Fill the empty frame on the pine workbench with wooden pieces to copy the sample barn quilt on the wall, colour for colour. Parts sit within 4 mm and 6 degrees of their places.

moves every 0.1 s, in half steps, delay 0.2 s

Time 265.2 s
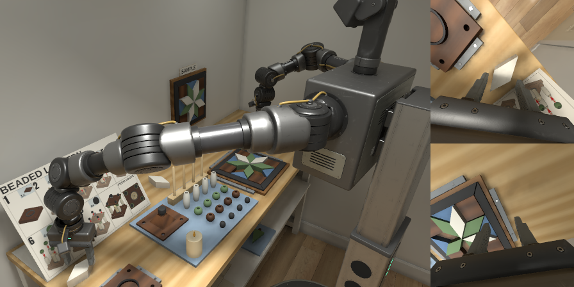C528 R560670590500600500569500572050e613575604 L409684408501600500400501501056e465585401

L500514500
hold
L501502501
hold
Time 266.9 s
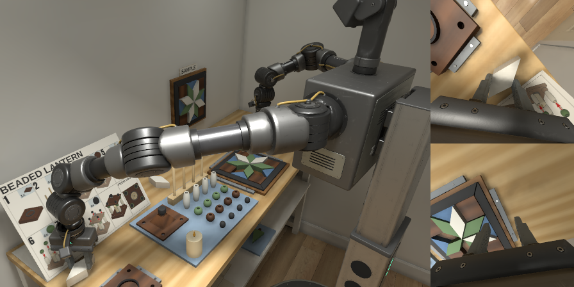C528 R560670590500600500569500572050e613575604 L409684408500600500400500502041e465583399

L584434564500528500500
L595444573500532500500
L600452579500532497500
L599460580500530497500
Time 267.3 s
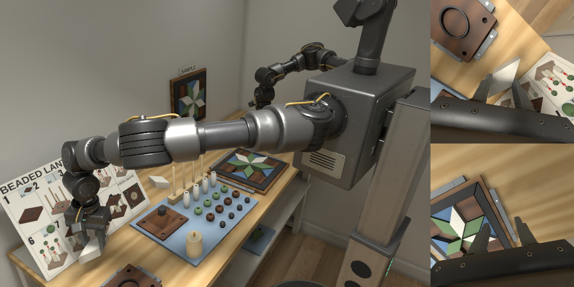C528 R560670590500600500569500572050e613575604 L423670419499600500402499518041e469573386

L601466583500530497500
L604472586500528497500
L604478589500526497500
L600484590500522497500
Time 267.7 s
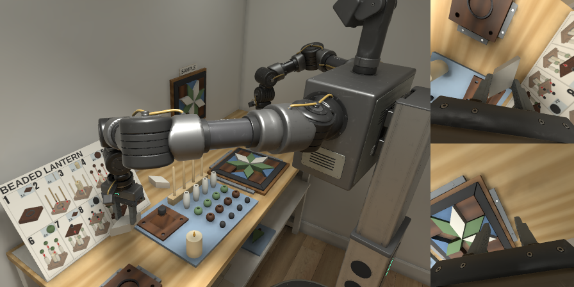C528 R560670590500600500569500572050e613575604 L444662435499600500408499538041e469569386

L601488592499520499500e478482577
L601490595500518500500e478480588
L599492596501516499500e482482601
L596494599500514497500e484486613
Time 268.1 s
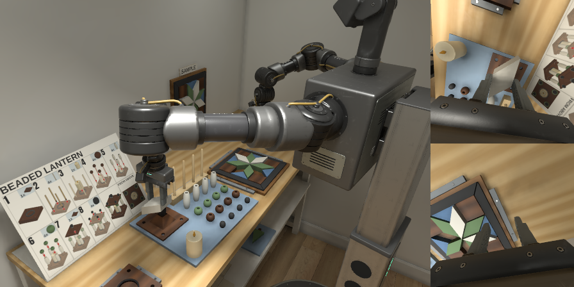C528 R560670590500600500569500572050e613575604 L464658454499600500415499552041e465566400

L592494603500512497500e491488626
L586494605500510497500e500490633
L583496605500508500500e510492638
L582496607500508500500e520494637
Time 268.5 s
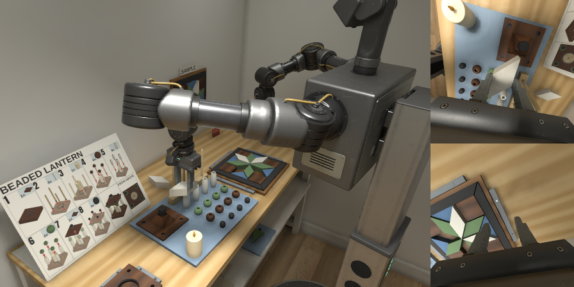C528 R560670590500600500569500572050e613575604 L483657474500600500420500560041e464563426

L580496608e531496634
L579498609501504499500e541500630
L576500609501504499500e549502624
L576504609
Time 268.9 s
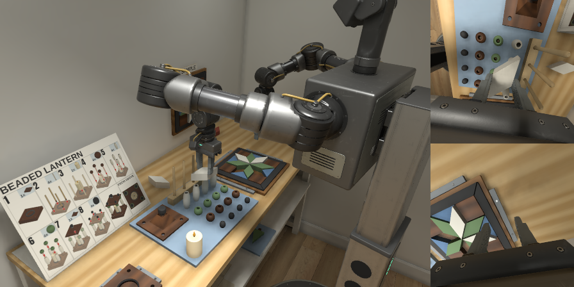C528 R560670590500600500569500572050e613575604 L500656496500600499423500564041e470562454

L575510608
L576520609
L573532606501496501500
L568544600501492501500
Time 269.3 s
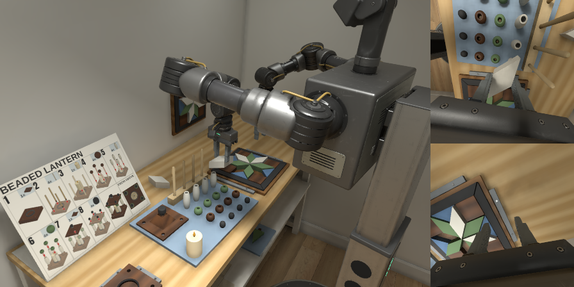C528 R560670590500600500569500572050e613575604 L515658519500600500424501565041e483565478

L560558589500488500500
L547562571501486499500
L536556554503486500500
L524542538501490501500
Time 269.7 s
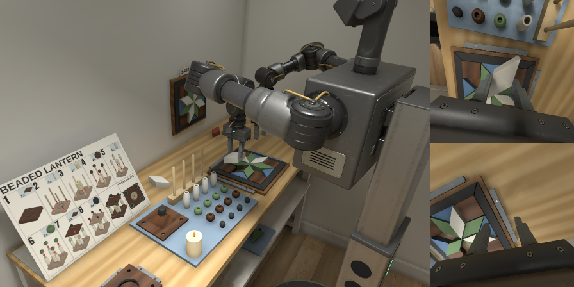C528 R560670590500600500569500572050e613575604 L529668539500600499420501560041e499575495

L515528522501494501500
L507516510
hold
hold
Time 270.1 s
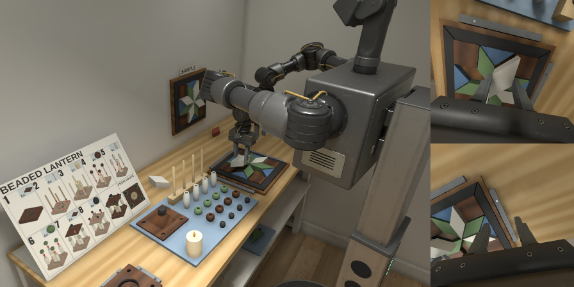C528 R560670590500600500569500572050e613575604 L534676546500600500416500555041e505581500

hold
L500504500
L500512500500498500500
L499524499
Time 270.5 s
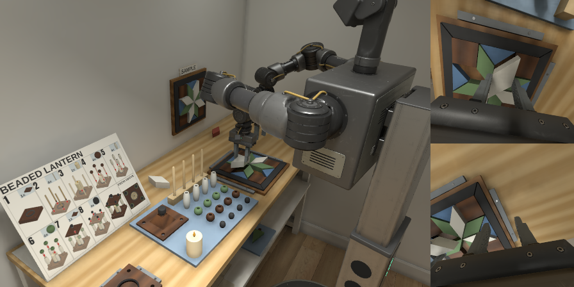C528 R560670590500600500569500572050e613575604 L534676546500600500416500555041e505581500

L499536499
L500540500
L500536500
L500524500
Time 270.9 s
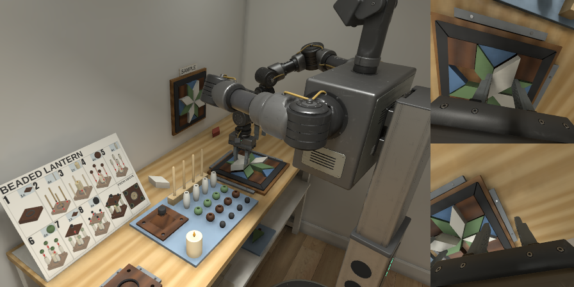C528 R560670590500600500569500572050e613575604 L534682546500600500416500554041e506586500

L500512500
hold
hold
L500502497500500500515
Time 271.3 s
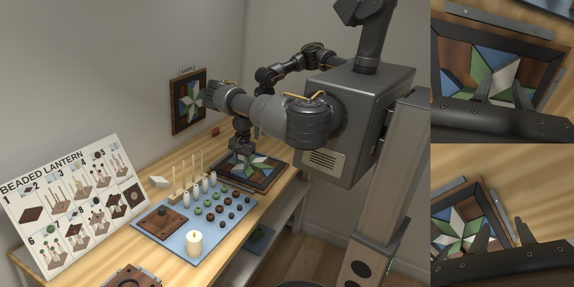C528 R560670590500600500569500572050e613575604 L534686546500600500416500554041e507588500

hold
hold
hold
L499494501
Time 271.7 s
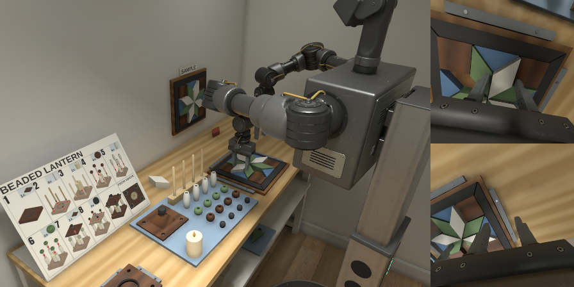C528 R560670590500600500569500572050e613575604 L534687546500600500416500554056e506588500

L496476501
L490454501500496500500
L465438503500482500500
L436430507500468500500
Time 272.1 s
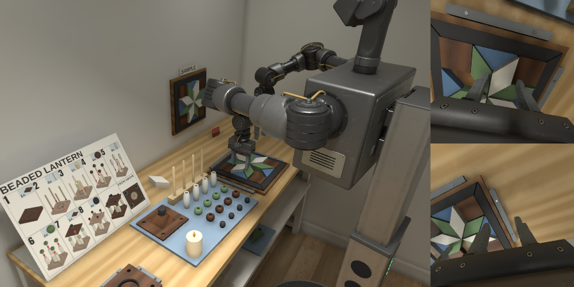C528 R560670590500600500569500572050e613575604 L533682546500600500415500553056e505585499

L405432509500454500500
L388442508500446500500e463454472
L375454503500442500500e466452472
L374464496500442500500
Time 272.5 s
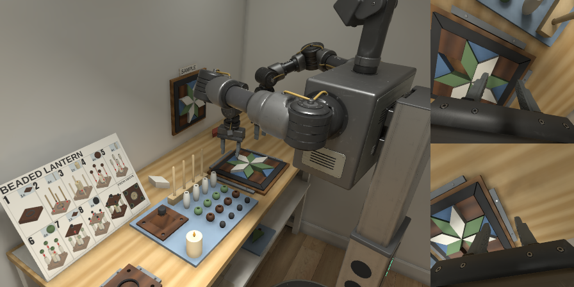C528 R560670590500600500569500572050e613575604 L516668548500600500403500526056e498576494

L369476485500444500500
L371490475500446500500
L370502465500448500500
L376512457500452500500
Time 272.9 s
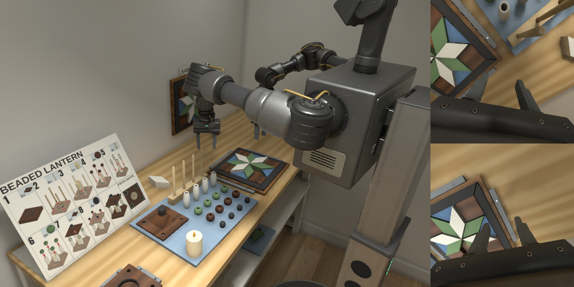C528 R560670590500600500569500572050e613575604 L489663545500600500401500485056e490572488

L382524446499454501500
L391534437499458501500
L404542431501464501500
L414546433501466501500
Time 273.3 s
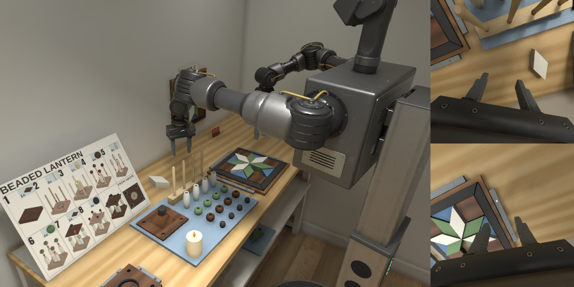C528 R560670590500600500569500572050e613575604 L465668535501600500411500454056e484577481

L433544442501472501500
L451538456499480501500
L469526472499488501500
L482514484500492500500
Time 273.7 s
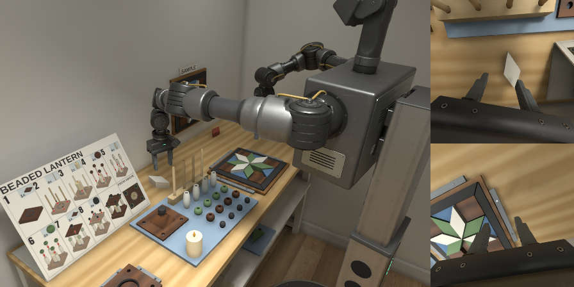C528 R560670590500600500569500572050e613575604 L450677522500600500423500437056e479584473

L493506493
L497502497
hold
hold
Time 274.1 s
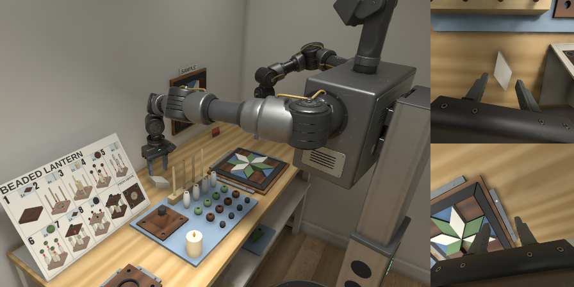C528 R560670590500600500569500572050e613575604 L447679520500600500425500434056e479586473

hold
hold
L499516499
L499534499
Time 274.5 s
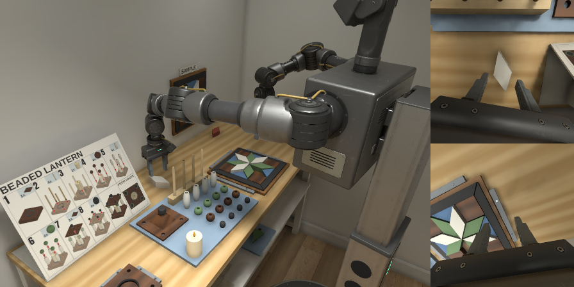C528 R560670590500600500569500572050e613575604 L447679520500600500425500434056e479586473

L499542499
L499536501
L499524501
L500514500
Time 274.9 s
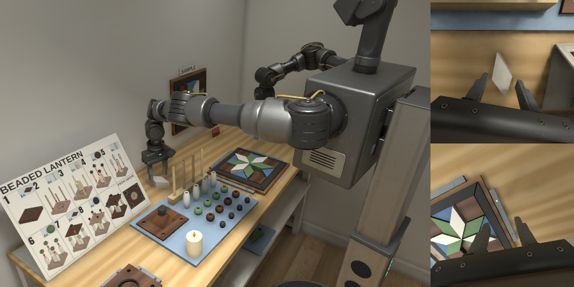C528 R560670590500600500569500572050e613575604 L447686520501600500425500434056e481591475

L500506500
hold
hold
hold
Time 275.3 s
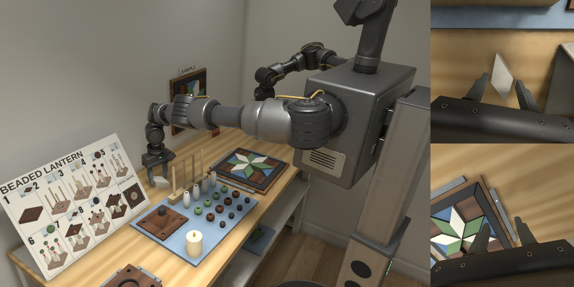C528 R560670590500600500569500572050e613575604 L447688520500600500425500434056e482593476

L500500500499500501460
L501500499500500500460
L501500499500500500460
L499498499500500500460
hold
